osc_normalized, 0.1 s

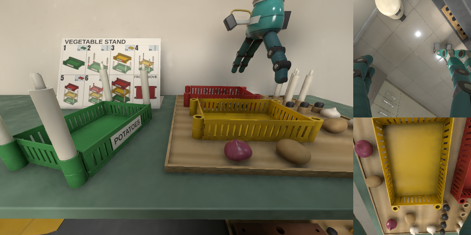R 306 -430 1003, 0 -1 -100, 71 -70 0, 126, tips 0 -102 126, 12 100 130, -12 102 129. L 234 522 1116, 0 0 -100, 0 -100 0, 126, tips 0 75 145, 12 -74 147, -12 -74 147. Base. Head -42 24. Camera 176 -62 1049, 68 -61 -41, -67 -74 0

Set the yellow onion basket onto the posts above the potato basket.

[0.002, -0.002, -0.041, 0.000, 0.000, 0.000, -1.00, 0.000, 0.000, 0.000, 0.000, 0.000, 0.000, 0.000, 0.000, 0.000, 0.000, 0.000, 0.000, 0.000, 0.000, 0.000, -1.00, 0.000, 0.000, 0.000, 0.000, 0.000, 0.000, 0.000, 0.000, 0.000, 0.000, 0.000, 0.000, 0.000, 0.000]
